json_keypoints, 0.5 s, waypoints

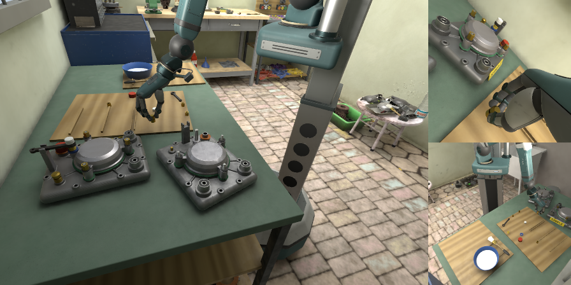R 363 460 863, 0 0 -100, 57 82 0, 8, tips 15 36 124, 25 57 126, 6 60 125. Base. Camera -133 946 1251, 38 -71 -59, -86 -50 6
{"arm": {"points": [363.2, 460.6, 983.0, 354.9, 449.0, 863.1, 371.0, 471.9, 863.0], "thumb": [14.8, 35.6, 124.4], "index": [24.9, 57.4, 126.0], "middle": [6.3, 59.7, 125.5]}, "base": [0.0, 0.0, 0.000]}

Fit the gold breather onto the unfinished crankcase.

{"arm": {"points": [345.2, 469.9, 1069.0, 339.9, 462.2, 948.9, 351.4, 478.6, 949.0], "thumb": [16.7, 51.4, 118.9], "index": [22.4, 48.1, 122.7], "middle": [6.0, 51.5, 122.2]}, "base": [-0.1, 0.0, 0.000]}
